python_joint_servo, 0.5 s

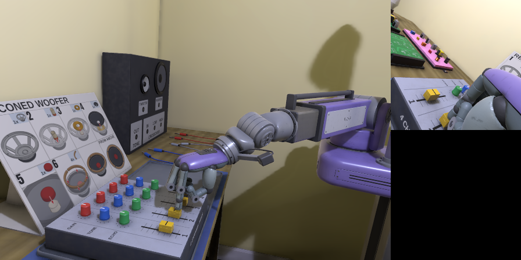R joints -64 87 80 -19 -30 29, 388 656 73, 18 35 -92, 63 68 38, 0, tips 22 45 80, 17 52 120, 6 36 87, -9 32 78, -19 32 71. Torso joints 561. Camera 172 1071 332, 42 -88 -22, -89 -44 7
arm.servo_j([-1.116, 1.524, 0.080, -0.337, -0.522, 0.513])
arm.gripper.move(0.000)
arm.move_thumb(0.022, 0.045, 0.080)
arm.move_index(0.017, 0.052, 0.120)
arm.move_middle(0.006, 0.036, 0.087)
arm.move_ring(-0.009, 0.032, 0.078)
arm.move_little(-0.019, 0.032, 0.071)
torso.move(0.561)

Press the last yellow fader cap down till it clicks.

arm.servo_j([-1.089, 1.556, 0.093, -0.274, -0.562, 0.440])
arm.move_thumb(0.021, 0.045, 0.080)
arm.move_index(0.018, 0.048, 0.119)
arm.move_middle(0.006, 0.036, 0.088)
